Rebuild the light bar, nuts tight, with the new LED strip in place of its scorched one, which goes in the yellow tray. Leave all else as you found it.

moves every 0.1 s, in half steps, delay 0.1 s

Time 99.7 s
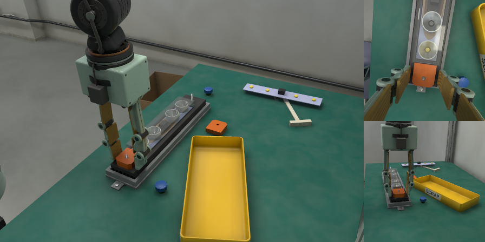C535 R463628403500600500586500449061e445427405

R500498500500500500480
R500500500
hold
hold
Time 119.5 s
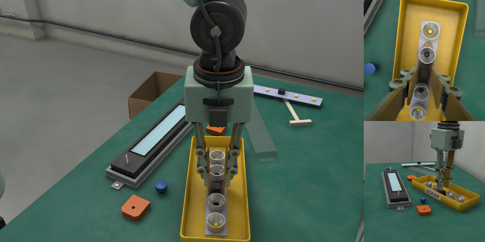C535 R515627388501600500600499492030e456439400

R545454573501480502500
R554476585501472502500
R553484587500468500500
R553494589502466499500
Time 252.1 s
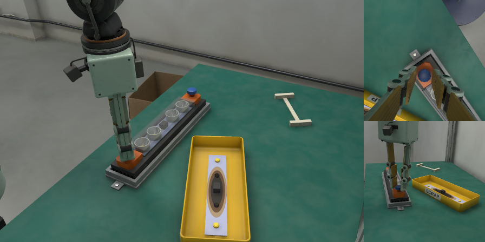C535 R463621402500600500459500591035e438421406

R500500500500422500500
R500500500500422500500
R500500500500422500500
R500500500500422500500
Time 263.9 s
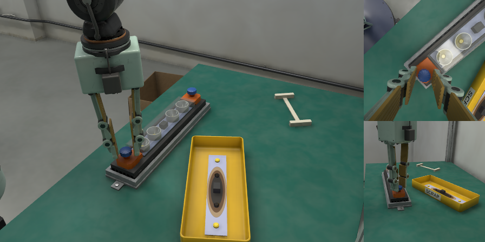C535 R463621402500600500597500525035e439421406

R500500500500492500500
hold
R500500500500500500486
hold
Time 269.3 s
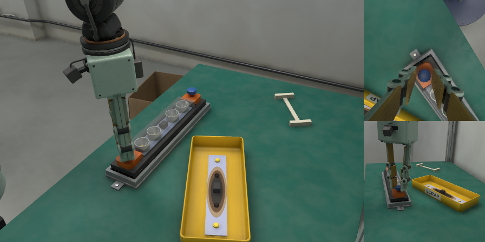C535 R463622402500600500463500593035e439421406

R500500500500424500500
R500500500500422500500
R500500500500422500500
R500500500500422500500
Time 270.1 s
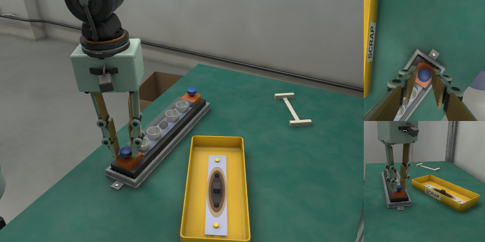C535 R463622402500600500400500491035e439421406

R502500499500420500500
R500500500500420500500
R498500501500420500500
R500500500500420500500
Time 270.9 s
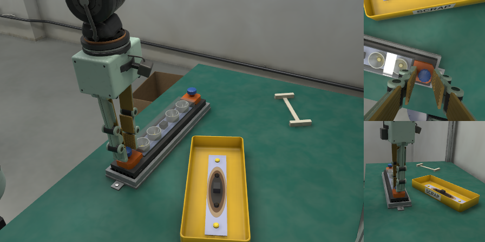C535 R463622402500600500476500403035e439422406

R500500500500420500500
R500500500500420500500
R500500500500420500500
R498500501500420500500
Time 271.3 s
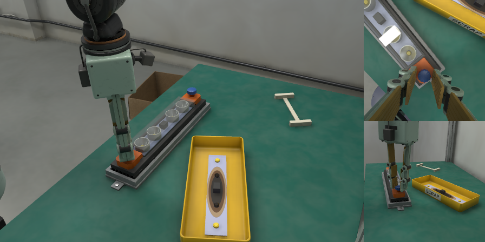C535 R463622402500600500536500407035e439422406

R498500501500420500500
R500500500500420500500
R500500500500420500500
R500500500500420500500
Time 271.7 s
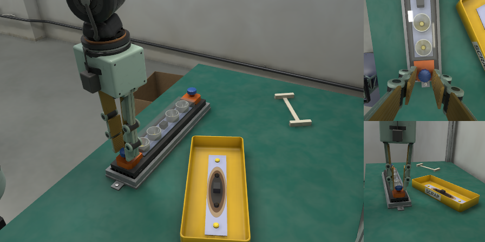C535 R463622402500600500584500445035e439422406

R500500500500418500500
R500500500500418500500
R500500500499420498500
R500500500499420498500
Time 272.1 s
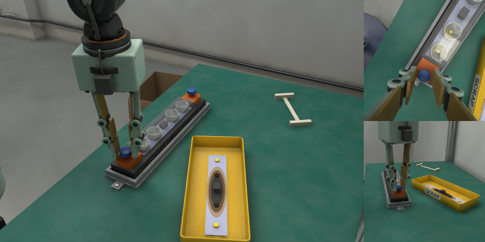C535 R463622402500600500600500504035e439422406

R500500500500420500500
R502500499500420500500
R500500500500420500500
R500500500500420500500
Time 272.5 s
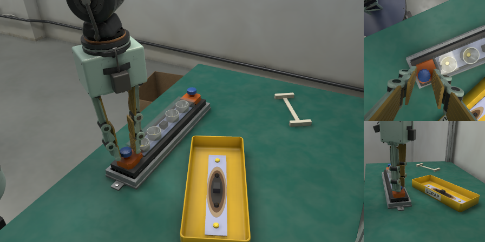C535 R463622402500600500579500561035e439422406

R500500500500438500500
R500500500500472500500
hold
hold
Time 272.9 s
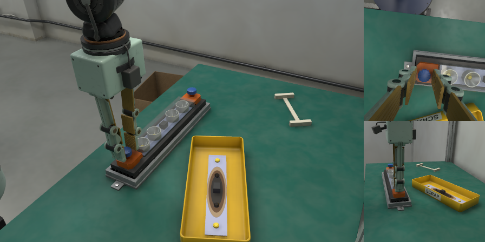C535 R463622402500600500552500585035e439422406

R500500500500500500484
hold
hold
hold
hold
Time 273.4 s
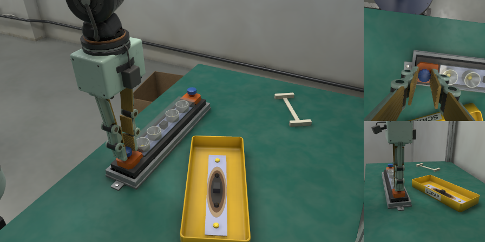C535 R463622402500600500552500585026e439422406

hold
R500500500500520500500
R500500500500552500490
R500500500500574500500
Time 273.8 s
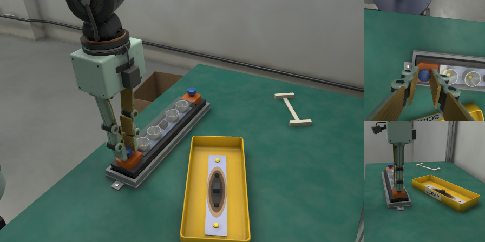C535 R463622402500600500562500579025e439422406

R500500500500580500500
R500500500500580500500
R500500500500580500500
R499500498500580500500
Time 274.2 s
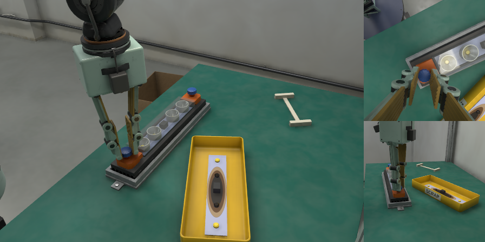C535 R463622402500600500596500529025e439422406

R499500498500580500500
R500500500500580500500
R500500500500580500500
R500500500500580500500
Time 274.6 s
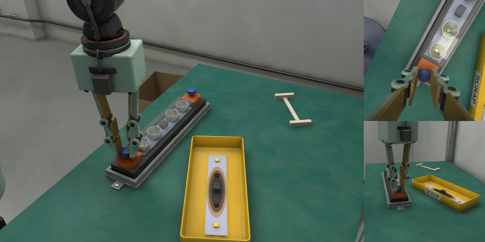C535 R463622402500600500595500469025e439422406

R499500498500580500500
R499500498500582500500
R499500498500582500500
R500500500500580500500
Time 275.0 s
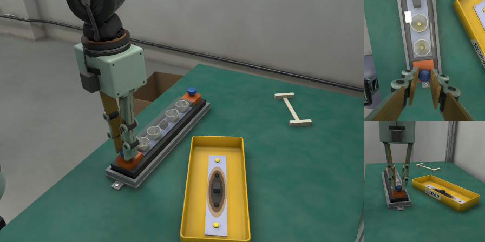C535 R463622402500600500559500419025e439422406

R500500500500580500500
R500500500500580500500
R500500500500580500500
R500500500500580500500
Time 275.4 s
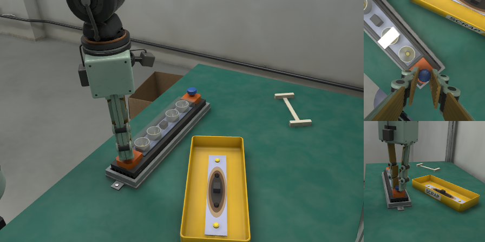C535 R463622402500600500502500400025e439422406

R500500500500580500500
R500500500500582500500
R500500500500582500500
R500500500500580500500
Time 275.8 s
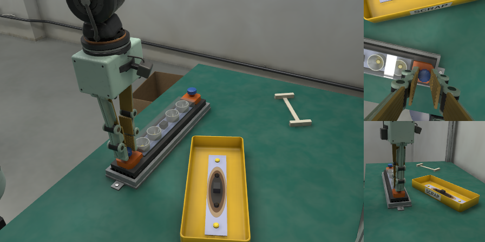C535 R463622402500600500443500418025e439422406

R500500500500580500500
R500500500500580500500
R500500500500580500500
R500500500500580500500
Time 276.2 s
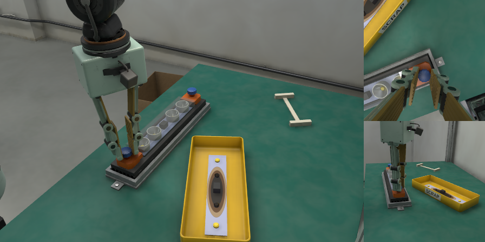C535 R463622402500600500409500458025e439422406

R500498500500580500500
R500500500500580500500
R500500500500578500500
R500500500500578500500
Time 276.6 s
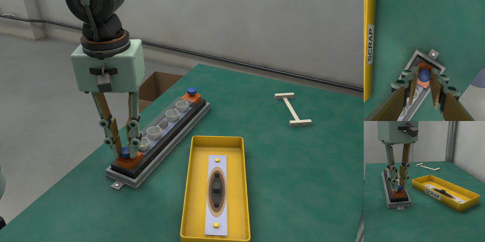C535 R463622402500600500403500525025e439422406

R500500500500580500500
R500500500500580500500
R500500500500576500500
R500500500500572500500
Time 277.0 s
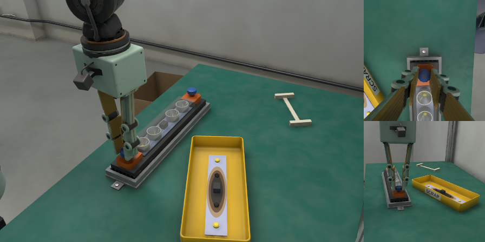C535 R463622402500600500433500574025e439422406

R500500500500562500500
R500500500500548500500
R500500500500530500500
hold
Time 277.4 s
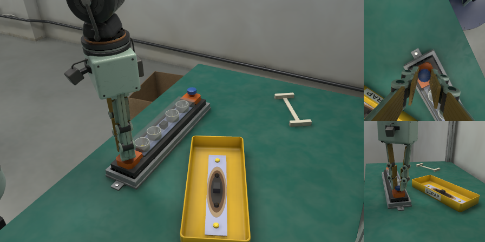C535 R463622402500600500466500594026e439422406

hold
R500500500500502500516
hold
hold
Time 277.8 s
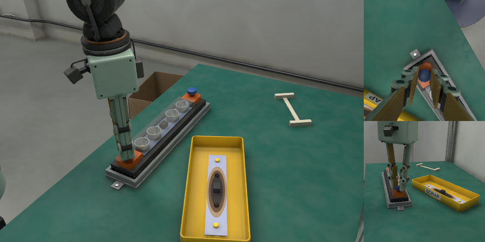C535 R463622402500600500468500595027e439422406

hold
hold
hold
R500484500
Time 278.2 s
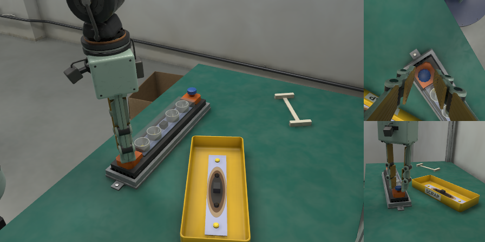C535 R463622402500600500469500595042e439422406

R500466500500500500538
R498440501
R500422500
R500416500
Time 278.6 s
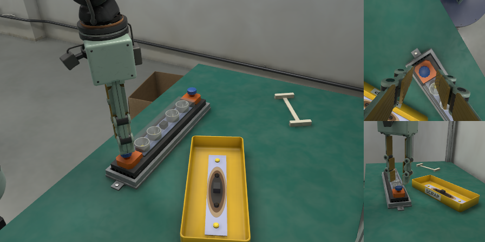C535 R463610402500600500469500595065e427413408

R500426500
R502448499
R500466500
R502484499
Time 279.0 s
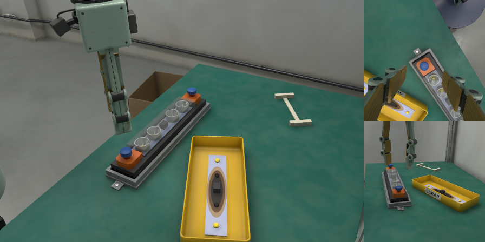C535 R463597402501600500469500595080e415405410

hold
hold
hold
hold
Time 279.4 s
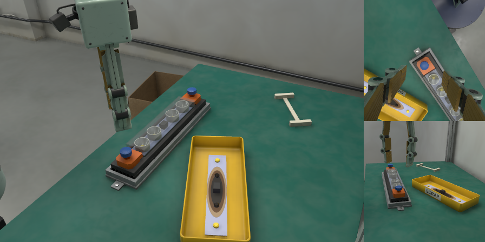C535 R463597402500600500469500595080e415404410

hold
hold
hold
hold
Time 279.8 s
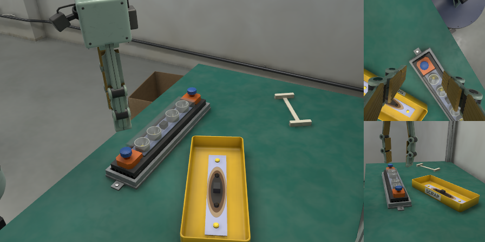C535 R463597402500600500469500595080e415404410

hold
hold
hold
hold
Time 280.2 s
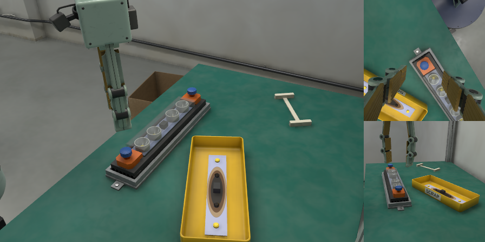C535 R463597402500600500469500595080e415404410

done
